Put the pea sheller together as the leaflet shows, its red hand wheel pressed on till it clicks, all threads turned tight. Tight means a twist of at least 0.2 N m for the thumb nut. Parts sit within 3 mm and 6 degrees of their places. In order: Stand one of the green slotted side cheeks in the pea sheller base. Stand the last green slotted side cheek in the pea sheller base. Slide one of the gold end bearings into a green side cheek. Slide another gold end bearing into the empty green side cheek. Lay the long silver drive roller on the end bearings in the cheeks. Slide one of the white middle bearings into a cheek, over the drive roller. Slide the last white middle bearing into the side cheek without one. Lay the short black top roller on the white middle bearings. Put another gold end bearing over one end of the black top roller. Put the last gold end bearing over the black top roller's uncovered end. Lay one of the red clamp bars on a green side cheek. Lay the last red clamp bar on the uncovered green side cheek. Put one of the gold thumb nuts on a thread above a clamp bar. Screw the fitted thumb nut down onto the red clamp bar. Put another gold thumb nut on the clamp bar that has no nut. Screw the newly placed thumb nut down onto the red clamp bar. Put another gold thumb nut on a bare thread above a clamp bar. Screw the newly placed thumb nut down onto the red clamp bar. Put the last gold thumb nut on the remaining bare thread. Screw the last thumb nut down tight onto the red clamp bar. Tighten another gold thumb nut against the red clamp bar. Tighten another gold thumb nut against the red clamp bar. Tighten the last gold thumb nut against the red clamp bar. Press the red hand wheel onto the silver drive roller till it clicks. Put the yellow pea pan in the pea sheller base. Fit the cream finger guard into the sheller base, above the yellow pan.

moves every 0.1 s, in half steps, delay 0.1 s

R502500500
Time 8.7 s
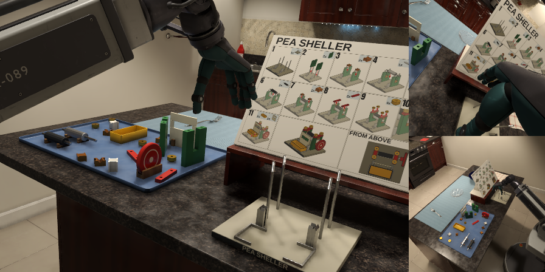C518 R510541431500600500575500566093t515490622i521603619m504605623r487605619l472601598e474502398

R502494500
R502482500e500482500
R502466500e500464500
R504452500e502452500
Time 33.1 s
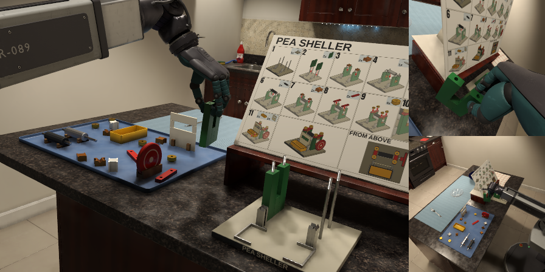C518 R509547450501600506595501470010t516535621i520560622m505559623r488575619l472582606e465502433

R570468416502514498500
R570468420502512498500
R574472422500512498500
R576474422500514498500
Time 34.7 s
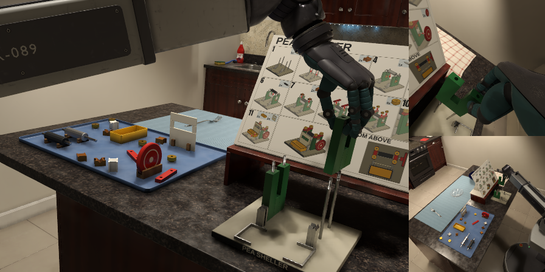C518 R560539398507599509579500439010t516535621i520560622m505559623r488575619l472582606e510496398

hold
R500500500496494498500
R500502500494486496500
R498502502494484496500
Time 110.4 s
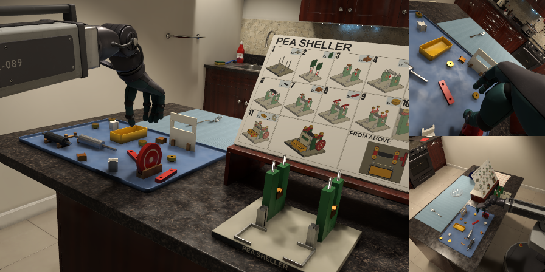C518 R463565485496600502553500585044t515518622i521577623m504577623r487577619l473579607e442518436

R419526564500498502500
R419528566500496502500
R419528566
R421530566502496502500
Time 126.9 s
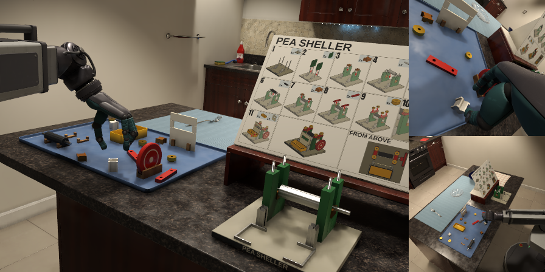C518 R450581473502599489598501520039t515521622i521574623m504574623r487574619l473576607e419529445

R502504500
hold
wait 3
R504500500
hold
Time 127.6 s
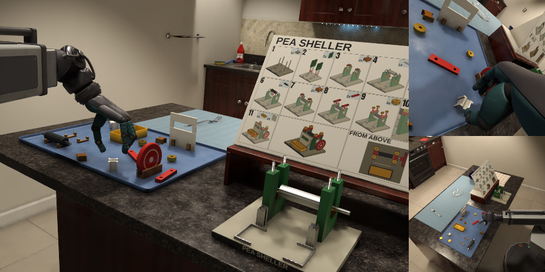C518 R450582473501599489598501519039t515521622i521574623m504574623r487574619l473576607e418531445

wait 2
R502512498500502500500
R502524498
R502532498500502500500
R502534498500502500500
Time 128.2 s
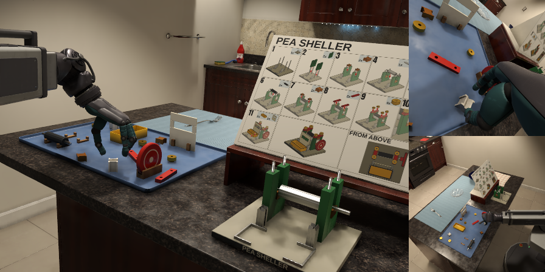C518 R450584473501599489598501518039t515521622i521574623m504574623r487574619l473576607e418533445

R502530498
R502522500
R502512500
hold
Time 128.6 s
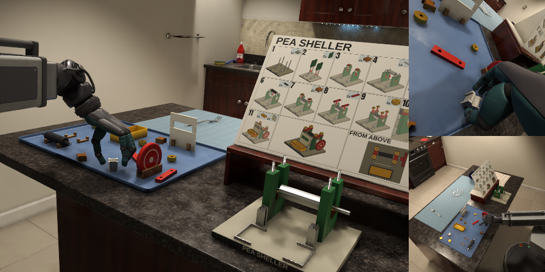C518 R450590473501599489598501518039t515521622i521574623m504574623r487574619l473576607e418538445

R504500500
hold
Rt500501501i500497500m500499501r500498500l500498500
R502500500t500504501i500493500m500496501r500495500l500495500
Rt500505500m500495500l500496500
Rt500506500i500493500m500494500r500495500l500495500
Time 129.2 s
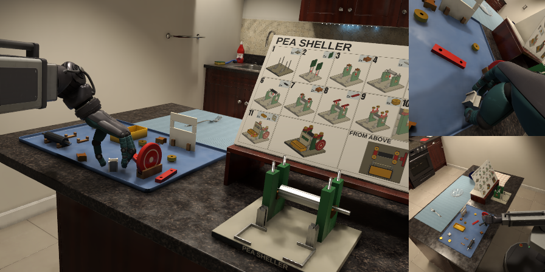C518 R450591473501599489598501518035t515522622i521571623m504573623r487572619l473574607e418538445

Rt500505500i500493500m500494500r500495500l500493500
Rt500505500i500493499m500494500r500495500l500493500
Rt500505500i500494499m500494500r500495500l500494500
Rt500500499i501500500m500494500r500495500l500496500
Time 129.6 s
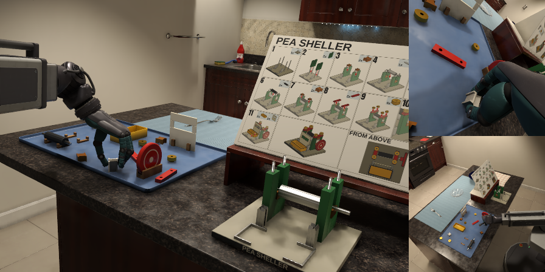C518 R450591473501599489598501518022t515528622i521563623m504565623r487566619l472566608e418538445

Rt500502499m500499499r500495500l500496500
Rt501513496i500495499m500497498r500495500l500496500
Rt502525491i499488497m501495497
Rt503530488i499484496m501491497
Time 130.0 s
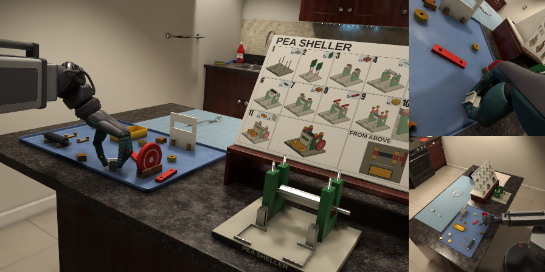C518 R450591473501599489598501518020t515528622i522563623m504563623r487560619l472561608e418538445

Rt503527488m501490496
Ri499483495m500489496r500499500l500499500
hold
hold
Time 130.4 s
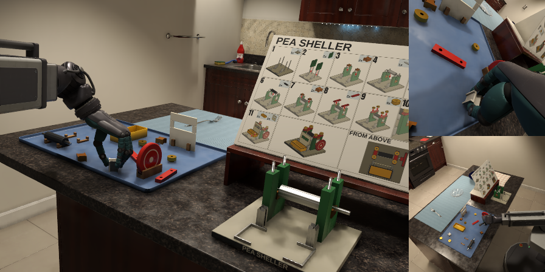C518 R450591473501599489598501518017t515531621i522562623m504564623r487558619l472559608e418538445

Rr501505500l501506500
Ri498486496l499510501
Rt504526489r501505500l500510500
Rr500505500l500511500
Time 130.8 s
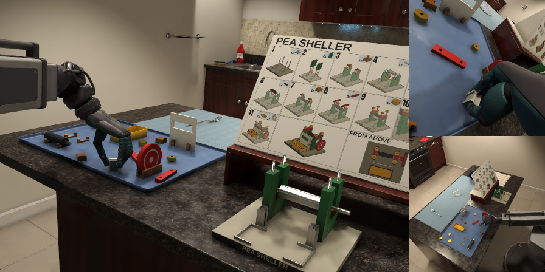C518 R450591473501599489598501518017t515531621i522563623m504564623r488561619l472564608e418538445

Rr500506500l501509499
Ri500484496r500506500l501508499
Rt502525490r500507500l500507499
Rr500508500l500506499
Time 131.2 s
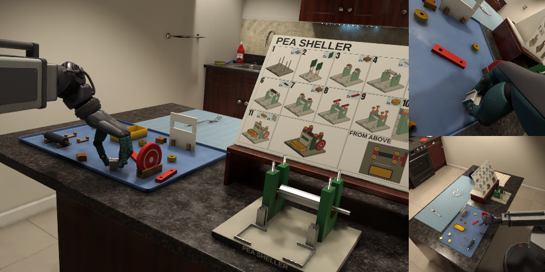C518 R450591473501599489598501518017t516532621i521564623m504564623r488567619l473576607e418538445

hold
hold
R504478500502502500500
R508454497502504498500
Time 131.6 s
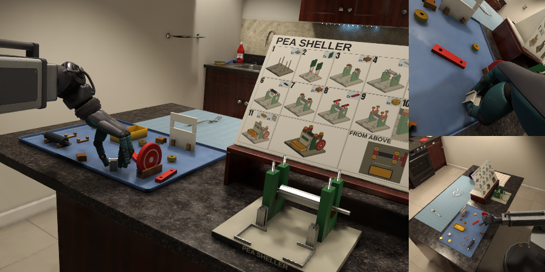C518 R450591473501599489598501518017t515530622i522562623m504563623r488575620l473582606e418538445

R519428490502508498500
R533412483502512498500
R552410472502516496500
R567420465502520496500
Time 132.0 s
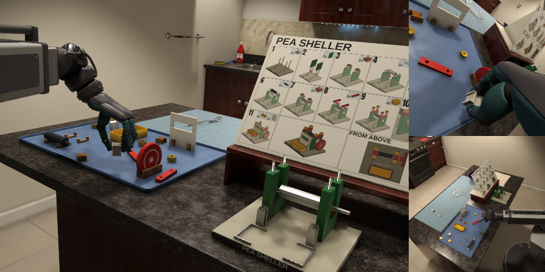C518 R453578471502600491599499512017t515530622i522562623m504563623r488575619l473582606e420527444

R579434458502520496500
R587444453502522494500
R592454449502522494500
R594462447502522494500
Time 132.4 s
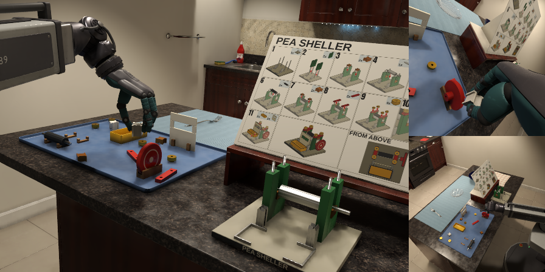C518 R468563463504600492600496498017t515530622i522562623m504563623r488575619l473582606e431516440

R596468446501520492500
R598476444501522492500
R600480444501522492500
R600484444500522494500
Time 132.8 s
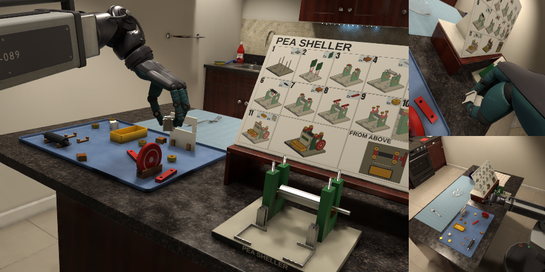C518 R488556452507600493598492482017t515530622i522562623m504563623r488575619l473582606e445512435

R600488444500522494500
R600492444499522492500
R600496444501522492500
R602500444499522492500
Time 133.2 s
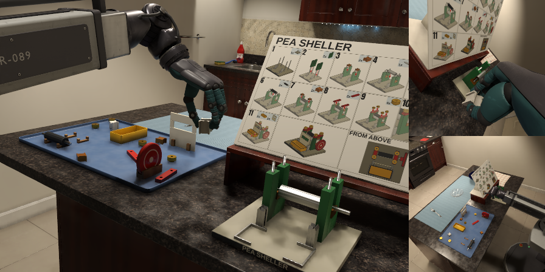C518 R508553440509599492594489467017t515530622i522562623m504563623r488575619l473582606e461510430

R602504444499522492500
R600508444499524490500
R594514447499526490500
R588522451499528490500
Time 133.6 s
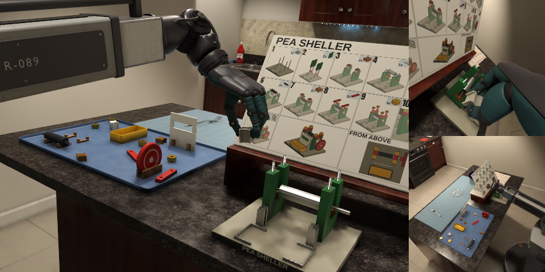C518 R528553429513599491587484452017t515530622i522562623m504563623r488575619l473582606e478512426

R558534469500520494500
R527538486498512496500
R506528498
R502510500500502498500
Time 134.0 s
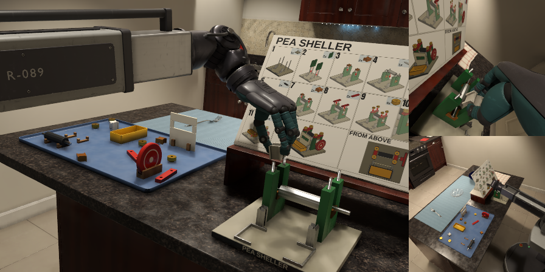C518 R541559422516598488578481441017t515530622i522562623m504563623r488575619l473582606e490517425

hold
hold
R502504500500502496500
R502506500501504492500
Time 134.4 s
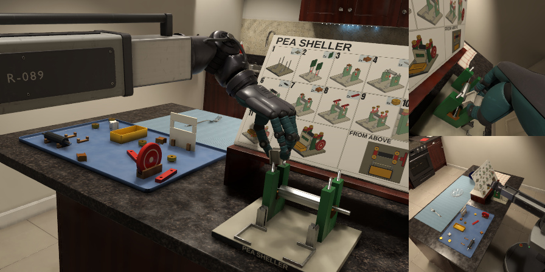C518 R541560422516598488577480440017t515530622i522562623m504563623r488575619l473582606e490519425

R502508500
R502510500
hold
R502504502
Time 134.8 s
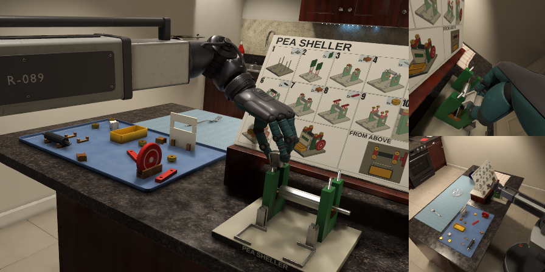C518 R541562421520597488575477438017t515530622i522562623m504563623r488575619l473582606e489521425

R502504502
R502506500
R502504498
R502502494
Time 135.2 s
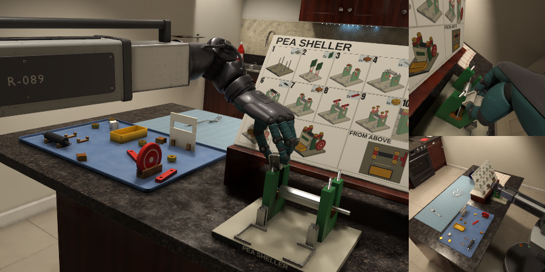C518 R541563422520597488575477438017t515530622i522562623m504563623r488575619l473582606e489522426

R502502494
R504502494500500502500
R508502495501500514500
R512504497502500526500
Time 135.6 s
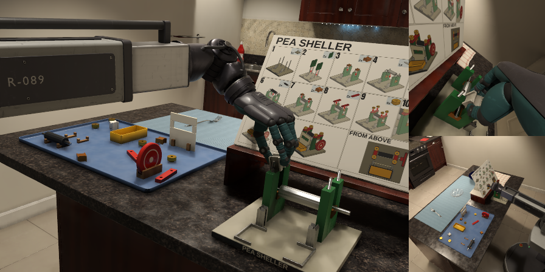C518 R541563421519597489576478438017t515530622i522562623m504563623r488575619l473582606e489522425

R514504499504500532500
R512506499504500532500
R508508499502500522500
R504510502
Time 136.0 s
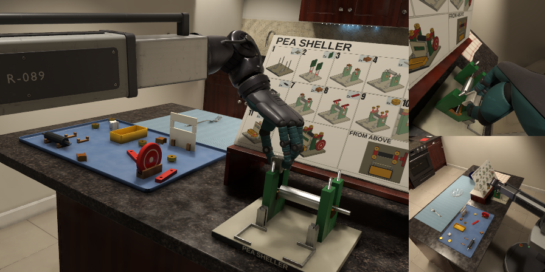C518 R542564420499600491578495438017t515530622i522562623m504563623r488575619l473582606e499517424

hold
hold
hold
hold
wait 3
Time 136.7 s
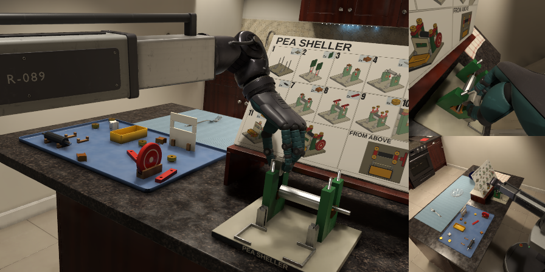C518 R543565421496599491578498438017t515530622i522562623m504563623r488575619l473582606e501518425

R500518500
R500534500
R500540502
R502534502
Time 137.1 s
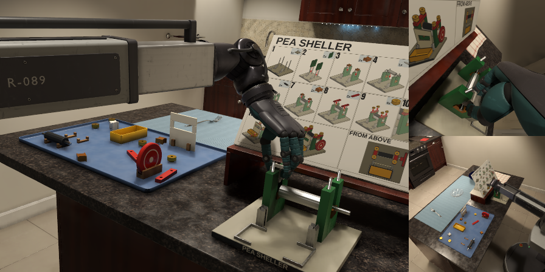C518 R542570421496599491578498438017t515530622i522562623m504563623r488575619l473582606e501521425

R502522500
hold
hold
hold
R500502500t501514495i499493498m500495498r500503500
